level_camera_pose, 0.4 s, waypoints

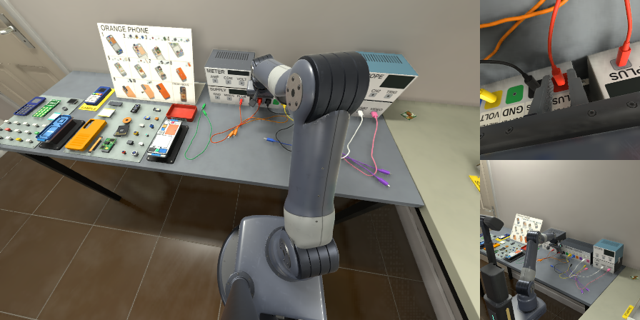R 93 484 638, 7 90 44, -99 0 15, 23. Base. Camera 1355, 0 84 54, 100 0 0
R523621409507590544401500515023 B500500500

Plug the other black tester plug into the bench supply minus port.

R524614405507590544401500514023
